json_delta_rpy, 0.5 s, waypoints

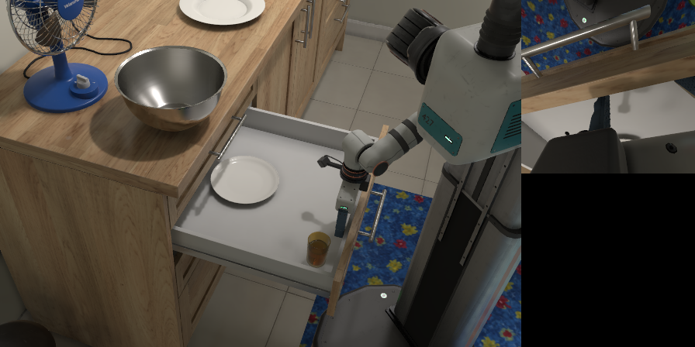R 97 -241 684, -1 0 -100, 69 72 0, 96. Camera 793 593 1795, -33 -64 -69, -90 43 4

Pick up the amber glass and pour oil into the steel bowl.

{"arm": {"position": {"x": 49.8, "y": 6.8, "z": 39.5}, "rotation": {"roll": 10.9, "pitch": 10.9, "yaw": -2.2}, "grip": 0.91}}
